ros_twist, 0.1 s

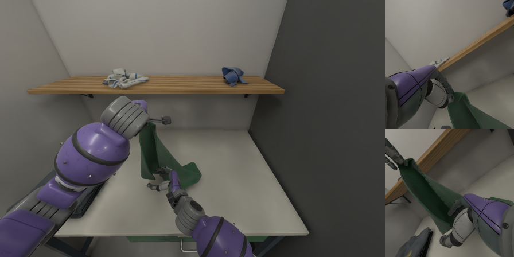R 421 157 980, 30 91 -28, 95 -31 0, 55, tips 15 12 124, 21 82 125, 4 82 125, -13 82 122. L 508 178 1197, 46 14 -88, -84 -27 -48, 0, tips 16 -43 122, 19 -58 125, 4 -57 125, -13 -51 122. Base. Head 0 34. Camera 94 0 1451, 83 0 -56, 0 -100 0

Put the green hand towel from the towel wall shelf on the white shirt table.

right_twist: {linear: {x: 0.033, y: 0.076, z: -0.019}, angular: {x: 0.04, y: -0.05, z: 0.07}}
right_gripper: {position: 0.054}
right_thumb: {thumb_x: 0.000, thumb_y: 0.000, thumb_z: 0.000}
right_index: {index_x: 0.000, index_y: 0.000, index_z: 0.000}
right_middle: {middle_x: 0.000, middle_y: 0.000, middle_z: 0.000}
right_ring: {ring_x: 0.000, ring_y: 0.000, ring_z: 0.000}
left_twist: {linear: {x: 0.000, y: 0.000, z: 0.000}, angular: {x: 0.00, y: 0.00, z: 0.00}}
left_gripper: {position: 0.000}
left_thumb: {thumb_x: 0.000, thumb_y: 0.000, thumb_z: 0.000}
left_index: {index_x: 0.000, index_y: 0.000, index_z: 0.000}
left_middle: {middle_x: 0.000, middle_y: 0.000, middle_z: 0.000}
left_ring: {ring_x: 0.000, ring_y: 0.000, ring_z: 0.000}
cmd_vel: {linear: {x: 0.000, y: 0.000}, angular: {z: 0.00}}
head: {pan: 0.00, tilt: 0.00}
